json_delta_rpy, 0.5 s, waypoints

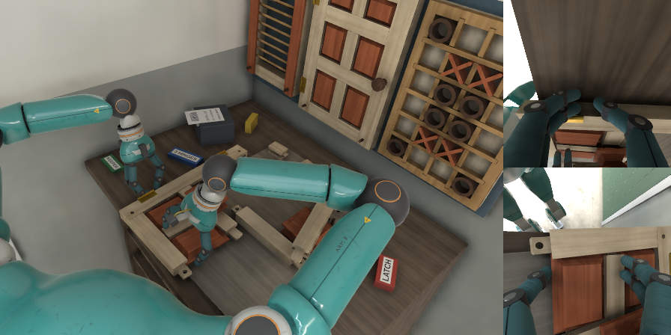R 358 -1 42, -4 35 -94, 55 79 27, 98, tips 0 -59 145, 12 56 147, -12 56 147. L 506 152 32, -17 -29 -94, 86 -51 0, 18, tips 0 18 146, 12 -17 147, -12 -16 146. Base. Camera -155 -243 742, 75 14 -65, 24 -97 6

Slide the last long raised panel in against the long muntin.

{"right": {"position": {"x": 16.8, "y": -26.8, "z": 0.0}, "rotation": {"roll": 0.3, "pitch": -0.3, "yaw": 0.0}, "grip": 0.74, "thumb": {"thumb_x": 0.0, "thumb_y": 3.3, "thumb_z": -0.1}, "index": {"index_x": 0.0, "index_y": 0.4, "index_z": 0.0}, "middle": {"middle_x": 0.0, "middle_y": 0.4, "middle_z": 0.0}}, "left": {"position": {"x": 0.0, "y": -0.2, "z": -0.4}, "rotation": {"roll": -0.1, "pitch": 0.1, "yaw": -0.8}, "grip": 0.15, "thumb": {"thumb_x": 0.0, "thumb_y": -0.1, "thumb_z": -0.5}, "index": {"index_x": 0.0, "index_y": -0.4, "index_z": -0.1}, "middle": {"middle_x": 0.0, "middle_y": -2.1, "middle_z": 1.0}}, "base": {"forward": -0.1, "left": 0.0, "turn_left": 0.0}}
